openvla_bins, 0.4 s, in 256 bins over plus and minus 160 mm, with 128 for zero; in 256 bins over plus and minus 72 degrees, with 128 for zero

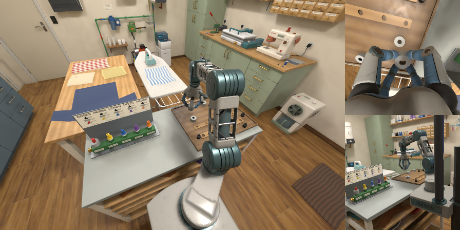R 126 -62 847, 0 70 72, -99 -11 11, 35, tips 0 -27 156, 28 0 156, 0 27 157, -26 0 157. Base. Head -23 46. Camera 704, 0 -70 -72

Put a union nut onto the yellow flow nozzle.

62 141 99 128 119 119 32 128 128 128 128 128 128 128 128 128 128 128 128 128 128 128 128 128
